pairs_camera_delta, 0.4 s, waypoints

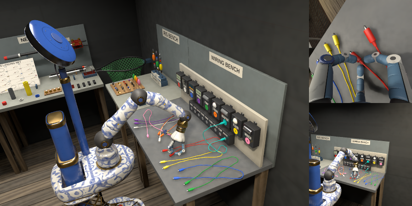R 116 319 1675, -30 95 12, 66 12 74, 19, tips 0 -18 132, 15 9 132, -15 9 132. Base. Camera 1930, -10 -87 -49

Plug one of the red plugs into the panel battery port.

position x=+0 y=+1 z=-2 rotation rx=+0.0 ry=-0.4 rz=-0.3 grip=+1 thumb thumb_x=+0 thumb_y=+0 thumb_z=+0 index index_x=+0 index_y=+0 index_z=+0 middle middle_x=+0 middle_y=+0 middle_z=+0
